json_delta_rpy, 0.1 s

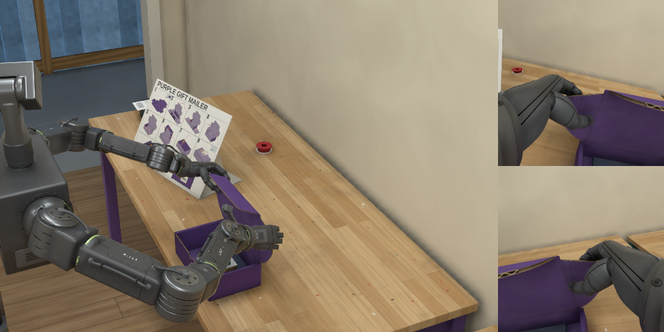R 631 -134 964, 38 69 -62, 91 -42 9, 30, tips 12 18 105, 18 60 105, 3 61 105, -10 61 102, -23 63 92. L 628 137 965, 39 -68 -61, -89 -44 -8, 30, tips 13 -18 105, 18 -61 105, 3 -61 105, -10 -61 102, -24 -63 92. Base. Camera -128 -1585 2118, 38 78 -50, 90 -44 0

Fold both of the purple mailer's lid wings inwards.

{"right": {"position": {"x": -0.1, "y": 0.9, "z": 0.1}, "rotation": {"roll": 1.4, "pitch": -1.7, "yaw": -3.4}}, "left": {"position": {"x": 0.1, "y": -0.9, "z": 0.0}, "rotation": {"roll": -1.3, "pitch": -1.7, "yaw": 3.3}}}
